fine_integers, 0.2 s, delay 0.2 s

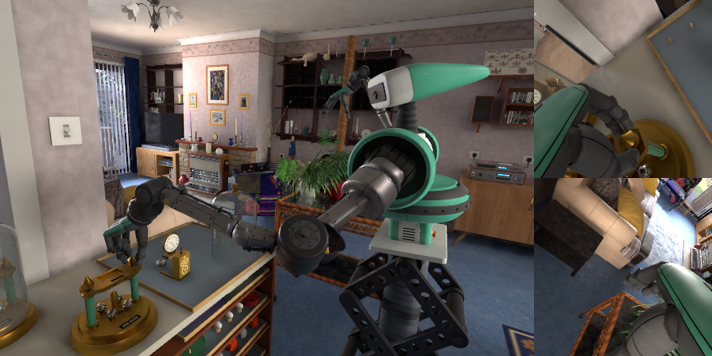R 379 -426 1323, -1 -1 -100, 100 -1 -1, 96, tips 15 -12 123, 21 106 124, 4 106 125, -13 107 122, -28 104 102. L 552 547 961, -1 0 -100, -100 -8 1, 20, tips 16 -29 124, 23 -64 125, 6 -64 124, -9 -40 61, -21 -40 55. Base. Camera -65 957 1332, 49 -84 -22, -86 -51 4
37949,-42605,132255,22323,22055,-182,9600,1497,-1205,12306,2111,10565,12424,396,10633,12532,-1253,10669,12163,-2814,10436,10223,55232,54741,96135,23074,-21279,-87,2033,1601,-2858,12367,2302,-6420,12493,607,-6363,12430,-943,-4010,6117,-2124,-3991,5488,0,0,0

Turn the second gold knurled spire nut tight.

37984,-42628,132235,22324,22055,-181,9600,1492,-1200,12307,2113,10562,12425,393,10631,12533,-1256,10666,12164,-2815,10434,10224,55365,54733,96138,29977,-9399,50,2150,1622,-2952,12359,2296,-6444,12487,607,-6511,12429,-943,-4010,6267,-2124,-3991,5638,12,-13,1
